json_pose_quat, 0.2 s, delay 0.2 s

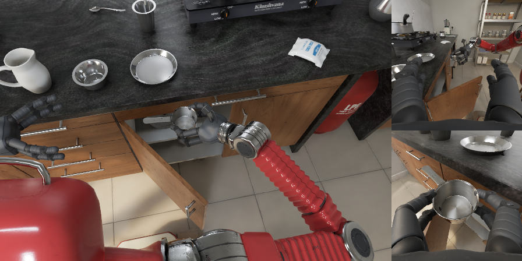R 495 -245 416, 64 62 -46, 70 -72 0, 70, tips 18 -45 146, 18 41 143, -18 39 143, -18 -42 143. L 460 81 549, 8 -99 -7, -100 -8 -1, 126, tips 18 74 147, 18 -74 147, -18 -74 147, -18 74 147. Camera 88 -201 1094, 47 -9 -88, -19 -98 0
{"right": {"position": [0.495, -0.245, 0.416], "rotation": [0.194, -0.792, -0.322, -0.482], "gripper": 0.070, "thumb": [0.018, -0.045, 0.146], "index": [0.018, 0.041, 0.143], "middle": [-0.018, 0.039, 0.143], "ring": [-0.018, -0.042, 0.143]}, "left": {"position": [0.460, 0.081, 0.549], "rotation": [0.459, 0.534, -0.501, 0.503], "gripper": 0.126, "thumb": [0.018, 0.074, 0.147], "index": [0.018, -0.074, 0.147], "middle": [-0.018, -0.074, 0.147], "ring": [-0.018, 0.074, 0.147]}}

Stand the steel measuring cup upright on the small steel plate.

{"right": {"position": [0.517, -0.228, 0.491], "rotation": [0.200, -0.788, -0.326, -0.482], "gripper": 0.055, "thumb": [0.018, -0.035, 0.146], "index": [0.018, 0.020, 0.139], "middle": [-0.018, 0.021, 0.141], "ring": [-0.018, -0.020, 0.138]}}
